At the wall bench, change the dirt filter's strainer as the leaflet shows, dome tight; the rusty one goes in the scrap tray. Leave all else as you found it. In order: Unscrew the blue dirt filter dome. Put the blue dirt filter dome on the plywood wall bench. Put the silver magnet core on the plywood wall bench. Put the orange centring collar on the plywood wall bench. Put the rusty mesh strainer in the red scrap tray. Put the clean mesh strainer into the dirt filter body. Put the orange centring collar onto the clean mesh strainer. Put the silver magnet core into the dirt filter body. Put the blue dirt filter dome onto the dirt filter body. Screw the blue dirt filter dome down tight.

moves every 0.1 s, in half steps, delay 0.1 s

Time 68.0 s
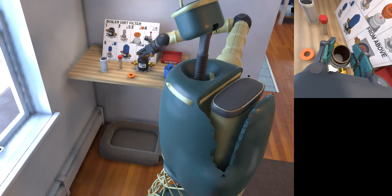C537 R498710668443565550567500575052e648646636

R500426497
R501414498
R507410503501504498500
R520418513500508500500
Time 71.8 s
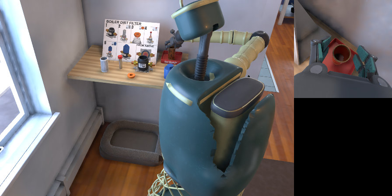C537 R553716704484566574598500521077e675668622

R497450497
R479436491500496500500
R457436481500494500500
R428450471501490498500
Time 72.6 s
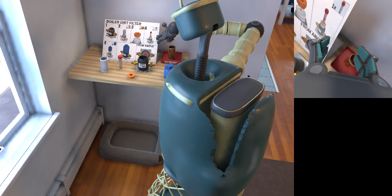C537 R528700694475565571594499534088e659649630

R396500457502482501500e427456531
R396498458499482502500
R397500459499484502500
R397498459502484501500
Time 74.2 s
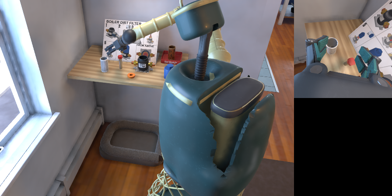C537 R441703659444564553568499573088e585625641

R467530487499494502500
R488520496
R497510500502498501500
hold
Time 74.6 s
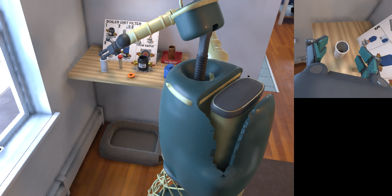C537 R437707657442564551566500575088e581628642

hold
hold
hold
hold
hold
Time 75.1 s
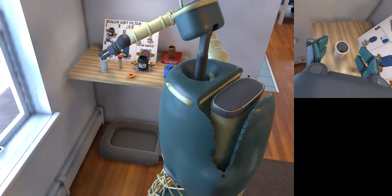C537 R437708657442564551566500575088e581628642

R500500500
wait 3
R500500497500506500500
R498500496500512500500
R497502495500520500500
R494504495500526500500
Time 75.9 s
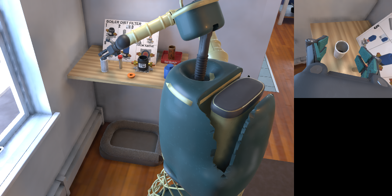C537 R437708657445564554570500571088e577628642

R490508500500530500500
R487514507500528500484
R481524521500518500500
R478532531500508500500
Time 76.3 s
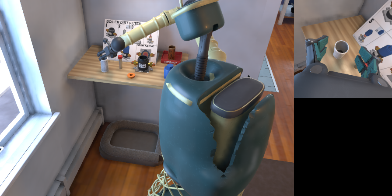C537 R434710658457564564583500556083e567628640

R481532531
R485522522
R491512511
R496504505
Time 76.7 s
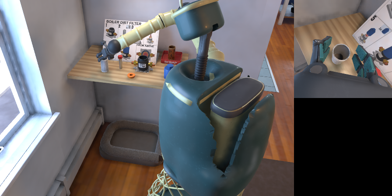C537 R430717664458564565584500554073e563632641

hold
R500500500
R500500500500500500460
R500500500500500500460
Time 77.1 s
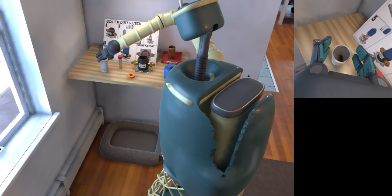C537 R430717664458564565584500554073e563632641

R500498500500500500460
R501498498500500500460
R501500498500500500490
R498500499500500500490
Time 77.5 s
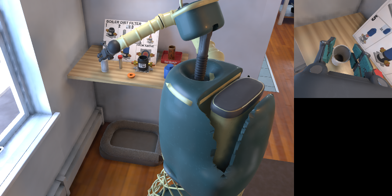C537 R430717664458564564584500554053e563632641

R498500499500500500490
hold
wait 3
R500478500
R501454498
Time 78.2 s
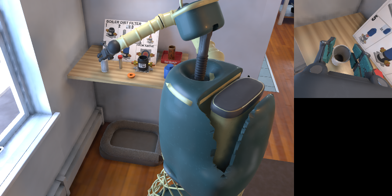C537 R430716664458564565584500554053e564632641

R504432498501500498500
R508420499
R516414500501498498500
R524416499501496498500
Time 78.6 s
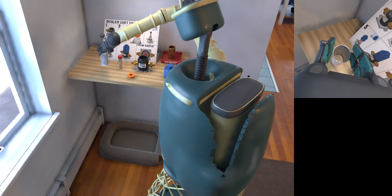C537 R433697664458564565583499555053e569623638

R540422498503494497500
R557428499501494496500
R574446500502492494500
R587464500505490494500
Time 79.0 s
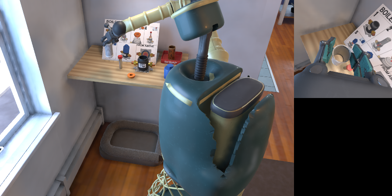C537 R446683664456564564580495560053e584616637

R597482501505490494500
R600492500505490494500
R601500499505488491500
R602500500505488491500e615528497
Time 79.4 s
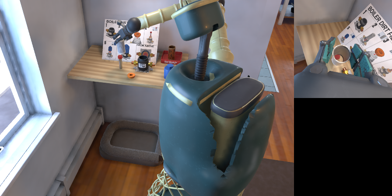C537 R465682664454563562575490566053e608617637

R601502502505490494500
R600506500505490494500
R591512498505490494500
R580516500505490494500
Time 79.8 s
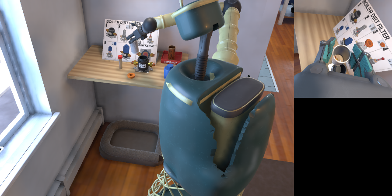C537 R489683664451563561568483572053e632626635

R557522499504494495500
R534526499503496497500
R513518500
R503510500
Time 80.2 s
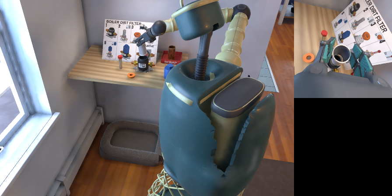C537 R495688665450562560565481573053e642632634

hold
hold
hold
R498510499
R500522497
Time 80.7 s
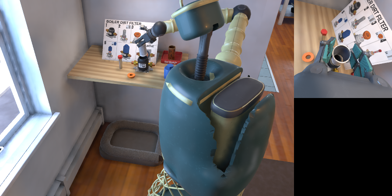C537 R495688665450562560565481573053e642633634

R500522497
R498516499
R497510495
R495506493
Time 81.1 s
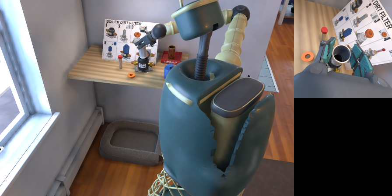C537 R495693664450563560565481573053e641634635

R497504495499500502500
R502506501493500505500
R508506509487500510500
R514506514483500515500
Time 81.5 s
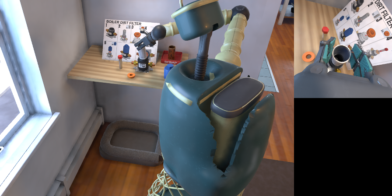C537 R495694664449563559566485574053e643636635

R516506515485500516500
R514506514487500513500
R507504508492500507500
hold
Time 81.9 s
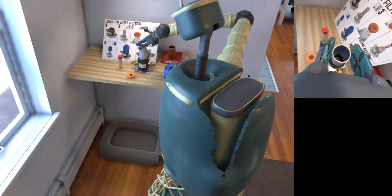C537 R498696668442564551567500575053e650642633

R498500499
hold
R501502498
R500518500
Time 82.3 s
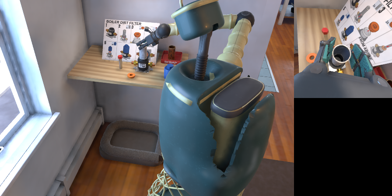C537 R498696668443564551567500575053e650642633

R500536500
R498550499
R498554499
R500550500
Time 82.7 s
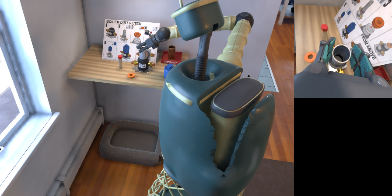C537 R498704668443564551567500574053e648645635

R501538498
R501524498
R498512499500500500525
R498506499
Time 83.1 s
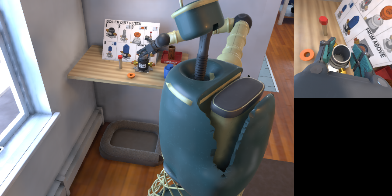C537 R498712668442564551567500575053e648647636

hold
hold
hold
hold
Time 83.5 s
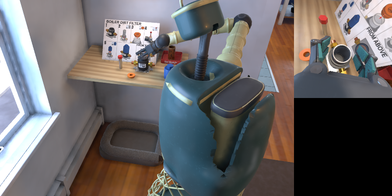C537 R498712668443564551567500575078e648647636

R500478500
R498458496
R492450475500502500500
R481454454498504499500
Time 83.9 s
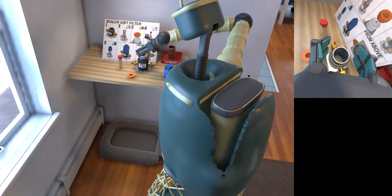C537 R497704664443564552567500574078e648644635

R470476432500504497500
R462498416500506497510e445470517
R460518412497506497500
R464530417497506497500
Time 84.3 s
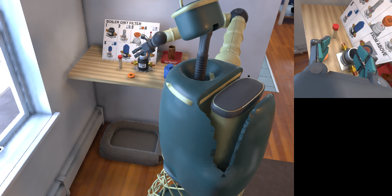C537 R491704649446565553570500571086e637637638

R468544428
R473556440498502499500
R483564458498502499500
R490564474
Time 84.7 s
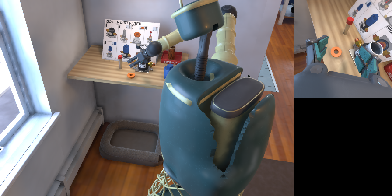C537 R486715636448567554572500569088e622636642

R494554485
R498540493500500500500
R500524497
R498512499
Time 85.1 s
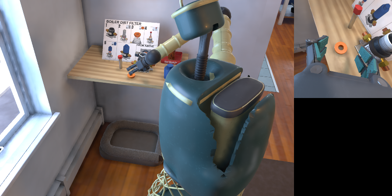C537 R485724634449567554572500569088e617639644

hold
hold
hold
R494508508500500500486
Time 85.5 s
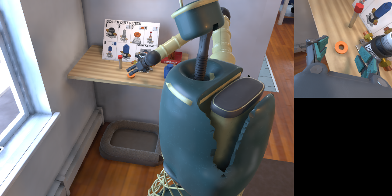C537 R485725634449567554572500569088e616640644

R485520516
R474530523
R470534525
R475530521
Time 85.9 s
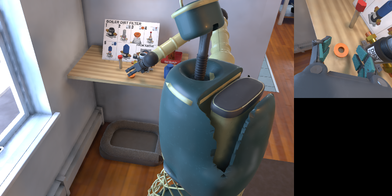C537 R480731639449567554572500569074e611642646

R485520516
R491510508
R495504503
hold
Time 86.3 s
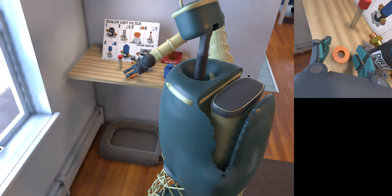C537 R477734642449567554572500569074e608643647

hold
R500498500500500500460
R500500500500500500460
R500500500500500500460
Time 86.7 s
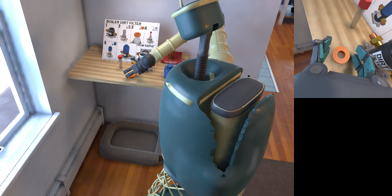C537 R477734642449567554572500569053e608643647

R498500499500500500460
R498500499500500500490
R498500499500500500490
R500500500500500500490
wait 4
R500480500
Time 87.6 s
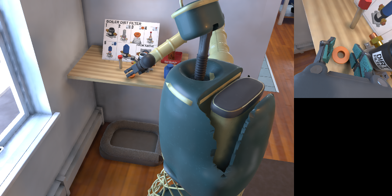C537 R477734642449567554572500569053e608643647

R500458500
R503434500
R506422505501500498500
R510416513502500497500
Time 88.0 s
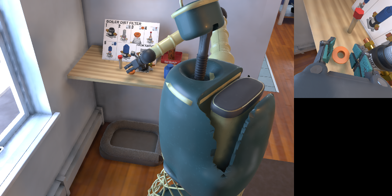C537 R478719643449567554572499569053e613637644

R517416521503498497500
R527420534504498495500
R536428544506496492500
R545440556509496492500
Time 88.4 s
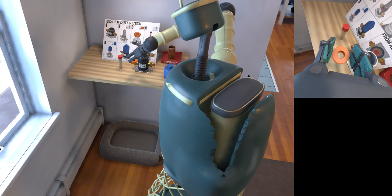C537 R484705649450567555570495571053e625630639

R551452564509496492500e572512481
R553466565510494490500
R551480561510494490500
R536498544508496493500
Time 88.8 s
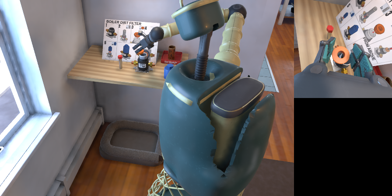C537 R496697665452566557566485573053e640633635

R522510527
R510512513503500497500
R503508503
hold
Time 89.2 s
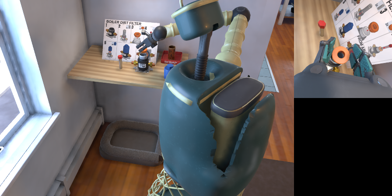C537 R498699667452566558566482573053e642636635

hold
hold
hold
R497512500
R496522499
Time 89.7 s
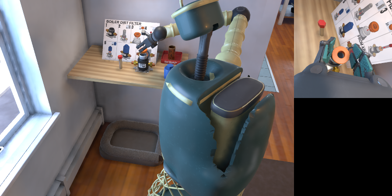C537 R498700667452566558566482573053e642636635

R498522499500500503500
R498516499
R498510496500500500500
R495506493
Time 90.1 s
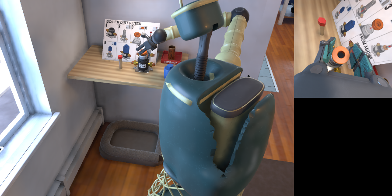C537 R498704667452565558566483573053e641637636

R495504496495500503500
R500502500491500508500
R505502504488500511500
R505504504487500513500
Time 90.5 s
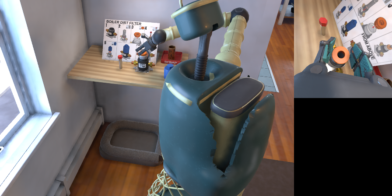C537 R497705667450566555566489574053e643639636

R505506504488500511500
R503506502490500510500
R502504501
hold
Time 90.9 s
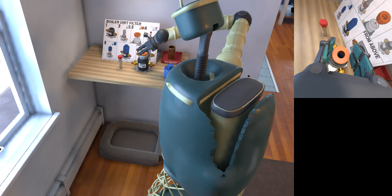C537 R498706668444567550567500574053e647643635

hold
R498500499500500500526
hold
R500500500
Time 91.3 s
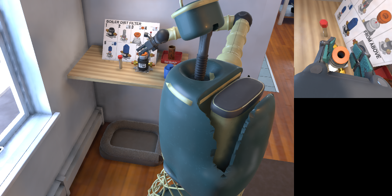C537 R498707668444567550567500574075e647643635

hold
R498496499
R498480499
R493464497
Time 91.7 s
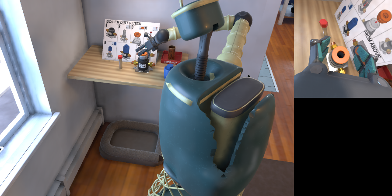C537 R498706668444567550567500574079e647642635

R462466493500504500500
R429482489502506501500
R409502486502508501500
R406514483502508501493
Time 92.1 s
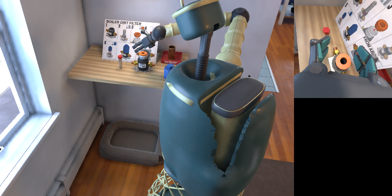C537 R488701667445566552569501572079e633634638

R410518484502508501500
R416518487502508501500
R433516490502506501500
R456510491502504501500
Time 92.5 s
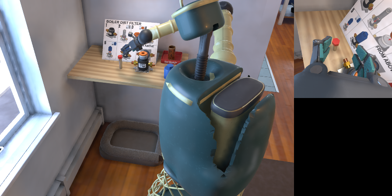C537 R468705664449565556574500567072e610629642

R479504494
R490500497502500501500
hold
R500500500
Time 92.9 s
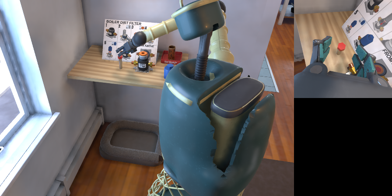C537 R465705663449565557574500567072e606628642

hold
hold
R492510507500500500476
R485520516
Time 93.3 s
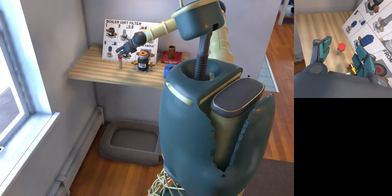C537 R465706663449565557574500567072e606629642

R477530525
R472534529e471522510
R477528525
R485520516
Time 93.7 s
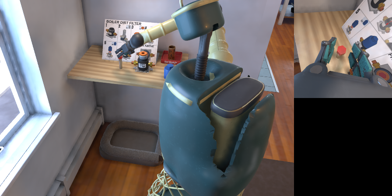C537 R459713669449565557574500567048e600633644

R491510508
R495504503
hold
R500500500
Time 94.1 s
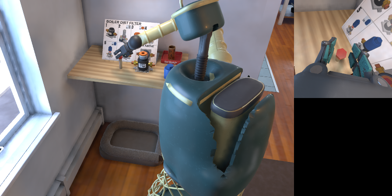C537 R458715671449565557574500567048e599633644

R501500498500500500460
R498500499500500500460
R498498499500500500460
hold
hold
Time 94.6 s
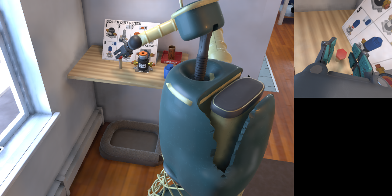C537 R458715671449565557574500567048e598633644

hold
R500500500500500500460
R500500500500500500471
hold
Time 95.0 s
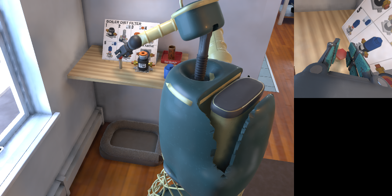C537 R458715671449565556574501567029e599633644

hold
R501480498
R501456498
R508432496501498498500
R519420492503498497500
